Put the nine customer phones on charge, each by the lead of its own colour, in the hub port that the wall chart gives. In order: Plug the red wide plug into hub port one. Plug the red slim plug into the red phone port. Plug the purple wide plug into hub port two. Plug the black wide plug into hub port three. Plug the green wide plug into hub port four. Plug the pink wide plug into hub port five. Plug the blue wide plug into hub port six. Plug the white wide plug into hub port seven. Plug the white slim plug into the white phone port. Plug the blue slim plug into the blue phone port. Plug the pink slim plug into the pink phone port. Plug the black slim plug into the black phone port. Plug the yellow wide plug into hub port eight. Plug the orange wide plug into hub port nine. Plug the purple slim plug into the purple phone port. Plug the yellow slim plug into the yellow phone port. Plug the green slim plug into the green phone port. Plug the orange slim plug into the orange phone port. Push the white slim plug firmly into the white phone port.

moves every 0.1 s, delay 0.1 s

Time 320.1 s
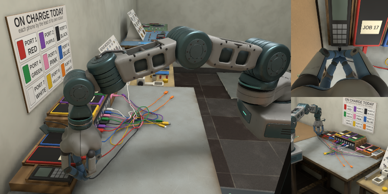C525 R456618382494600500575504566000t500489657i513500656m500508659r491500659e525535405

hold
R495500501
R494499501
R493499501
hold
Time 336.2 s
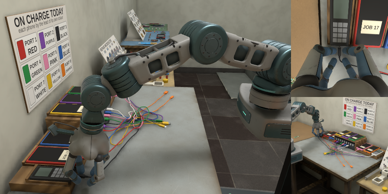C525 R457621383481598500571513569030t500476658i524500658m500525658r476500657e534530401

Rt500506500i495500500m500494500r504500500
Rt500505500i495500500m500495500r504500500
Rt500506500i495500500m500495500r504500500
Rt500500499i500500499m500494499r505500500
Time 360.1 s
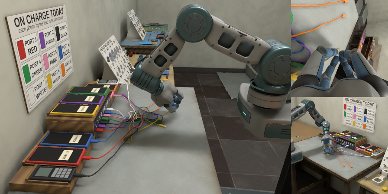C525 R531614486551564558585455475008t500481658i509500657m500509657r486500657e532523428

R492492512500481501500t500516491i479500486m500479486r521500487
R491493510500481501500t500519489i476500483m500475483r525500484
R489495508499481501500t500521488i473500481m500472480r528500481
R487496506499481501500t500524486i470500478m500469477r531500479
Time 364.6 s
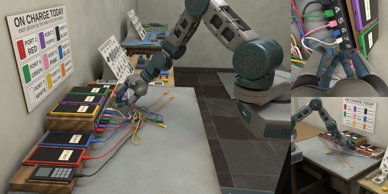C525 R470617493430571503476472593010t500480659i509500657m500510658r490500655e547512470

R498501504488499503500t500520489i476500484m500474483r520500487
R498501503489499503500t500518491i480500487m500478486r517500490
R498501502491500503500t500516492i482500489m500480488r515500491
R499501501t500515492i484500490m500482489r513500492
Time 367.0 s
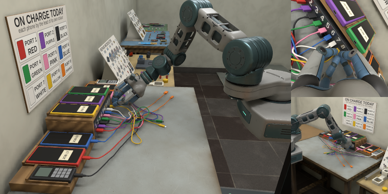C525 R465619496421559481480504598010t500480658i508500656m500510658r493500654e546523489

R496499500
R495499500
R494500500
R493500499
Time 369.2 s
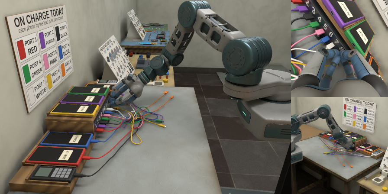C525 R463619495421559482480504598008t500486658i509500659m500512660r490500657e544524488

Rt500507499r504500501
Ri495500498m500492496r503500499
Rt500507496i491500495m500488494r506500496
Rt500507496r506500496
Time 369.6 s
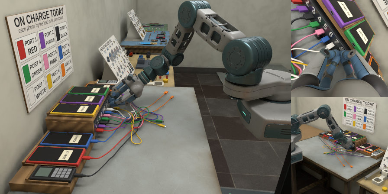C525 R463619496421559482480504598005t500488660i509500659m500512660r491500658e544524488

R500499500500500501500t500502497i497500497m500494496r501500498
R500497500500500502500t500491499i510500499m500507498r489500500
R500497499500500504500t500482500i520500499m500518498r481500500
R501497499500500505500t500486499i519500499m500517498r481500500
R501496499501500507500t500490499i517500500m500512499r487500500
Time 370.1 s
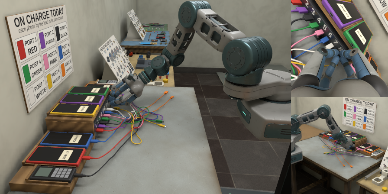C525 R463618495419556482480503598018t500480658i515500657m500517659r484500657e545524489

R501495499501500508500t500497499i514500501m500505499
R502496499505498504500m500503500
R503497498510497499500i505500501
R504495496513496497500i505500502
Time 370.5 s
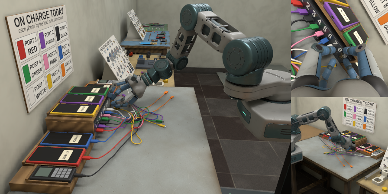C525 R463616495415550483479498598039t500471657i527500656m500529657r471500657e547526490

R505496495515495496500i505500502
R504498496517495496500i502500501
R504498497517496496500i499500500
R505498496517496496500i498500500
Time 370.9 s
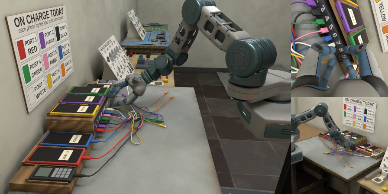C525 R465615494419557489472478593040t500471657i532500657m500530658r471500657e547519483

R505498496516496497500
R503498497511497498500
R501499499
hold
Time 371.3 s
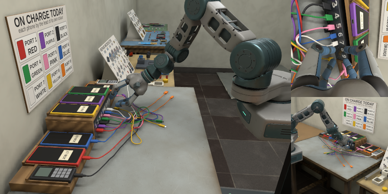C525 R467614492422562498466460585040t500471657i530500657m500530658r471500657e548515475

hold
hold
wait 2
R500499500
hold
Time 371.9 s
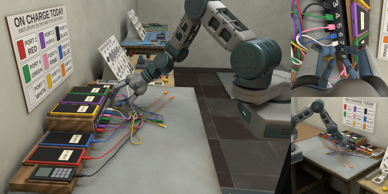C525 R467614493422562498465459585040t500471657i530500657m500530658r471500657e548514475

hold
hold
R502499499507498499500
R503499497513497498500
R503500496513497498500
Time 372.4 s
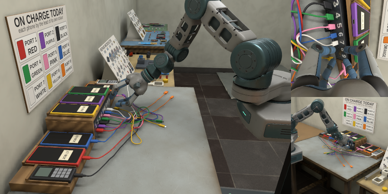C525 R467614493422563499464456583040t500471657i530500657m500530658r471500657e548514474

R502504497509497498500
R500508500505499499500
R499510500502500500500t500505500i495500500m500495500r505500500
R499508499
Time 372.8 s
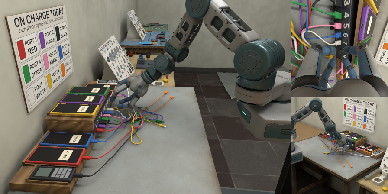C525 R468615492424564506460446574040t500471657i530500657m500530658r471500657e548513470

Ri495500500m500495500r505500500
R500501500t500505500i495500500m500495500r505500500
R500501500t500505500i495500500m500495500r505500500
Rt500505500i495500500m500495500r505500500
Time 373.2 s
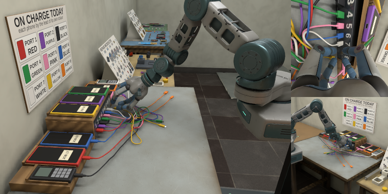C525 R468618491423564506460446574029t500476657i525500657m500524658r476500657e547515471

R500501501t500505500i495500500m500495500r505500500
Rt500505500i495500500m500495500r505500500
R500501500t500505500i495500500m500495500r505500500
Rt500505500i495500500m500495500r505500500
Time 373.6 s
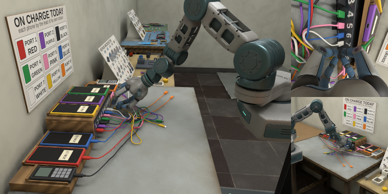C525 R468618492423564506460446574017t500483657i519500658m500519658r482500658e547515471

R499501500t500505500i495500500m500495500r505500500
Rt500505500i495500500m500495500r505500500
R499500500t500505500i495500500m500495500r505500500
R499499500t500505500i494500500m500494500r506500500
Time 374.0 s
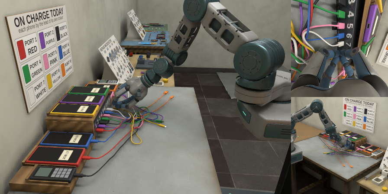C525 R467618492423564506460446574006t500488658i513500658m500513658r487500658e546515471

Rt500506499i494500499m500494499r506500499
R499500500t500503498i496500498m500496498r504500498
R498500501t500507497i491500496m500492496r509500496
R498500501m500492496
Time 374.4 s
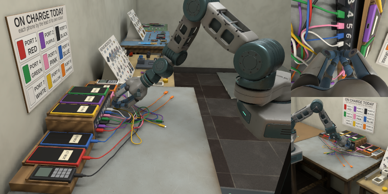C525 R467618492423564506460446574002t500490659i512500659m500511659r488500659e546515471

R498500500r509500496
hold
hold
Rt500506497i492500496r508500496
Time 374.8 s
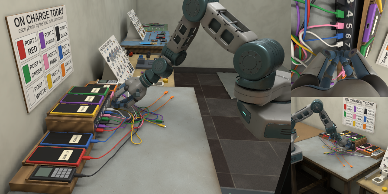C525 R466618492423564506460446574001t500490659i511500659m500511659r489500659e546516471

Ri493500496
hold
R499500500
R498500500t500505497r507500496
hold
Ri493500496
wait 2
R499500500i494500496
Rt500504497r506500496
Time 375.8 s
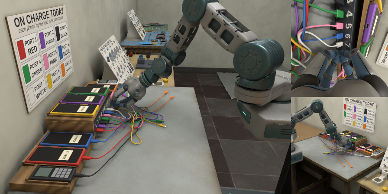C525 R466618492423564506460446574001t500490659i512500658m500511659r489500659e546516471

R499500501
Ri494500497
hold
hold
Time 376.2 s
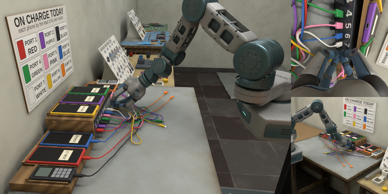C525 R465618492423564506460446574001t500490658i512500658m500510658r488500658e545516471

R499500500m500494496
R498500500r506500497
Rt500504498
Rm500494497
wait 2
R499500500
R498500500i495500497r505500497
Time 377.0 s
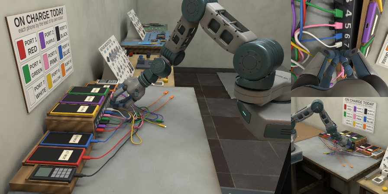C525 R465618492423564506460446574001t500490658i512500658m500511658r488500658e545516471

Rt500503498
hold
hold
hold
R509496504500502500500
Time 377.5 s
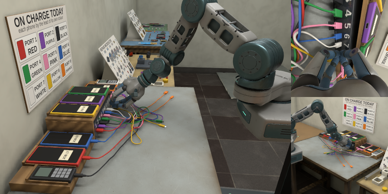C525 R464618492423564506460446574002t500490657i512500657m500510658r488500658e545516471

R516493508499504500500t500491500i508500500m500508500r491500500e512494498
R514494508498509501500t500486500i512500500m500512500r487500500
R508498505498513501500
R504500504498515500500t500493500i507500500m500507500r494500500
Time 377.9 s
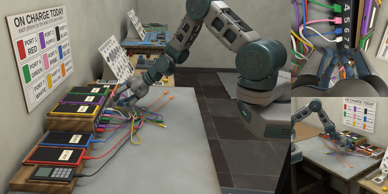C525 R469616495424564512468447579018t500480657i519500657m500518658r480500657e548514469

R504500503497515500500t500499500i502500500m500502500
R504500503497516501500t500501500r501500500
R504501503498516501500i499500500
R504501503498515501500t500501500
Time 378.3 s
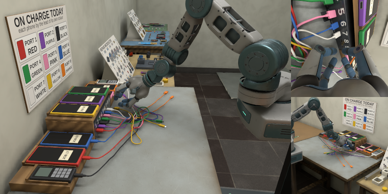C525 R471616497428564526488450586025t500477657i523500657m500522658r477500658e547512463

R504500503498515501500t500501500i499500500r501500500
R504500503498516501500t500501500i499500500r501500500
R504500502499516501500i499500500m500499500r501500500
R503500503499514501500t500501500i499500500r501500500
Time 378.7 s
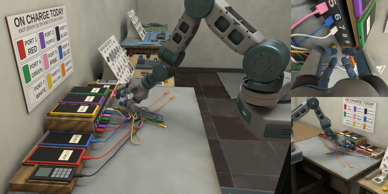C525 R473617499434564540508453588024t500478657i522500657m500521658r478500658e544511456

R503500503499512501500i499500500r501500500
R502500501500507501500r501500500
R501500500500503500500
hold
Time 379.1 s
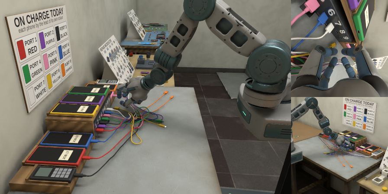C525 R474617499439563548521455587023t500479657i521500657m500521658r479500657e543512450

hold
R491505498501501500500
R483510497501503500500
R485511497
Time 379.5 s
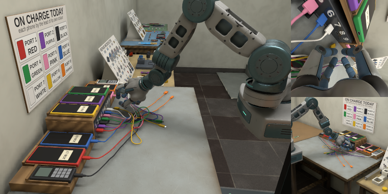C525 R472618499440563549522454586022t500479657i521500657m500521658r479500657e541513449

R491508498
R496507500
R498508500
R499508500
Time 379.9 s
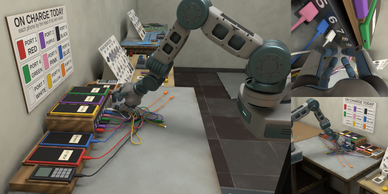C525 R468622499441563550524454586022t500479657i521500657m500521658r479500657e537518447

R499507499t500505500i495500500m500494500r505500500
R499505499
R499503500r505500500
Rt500500501i495500500m500494500r506500500
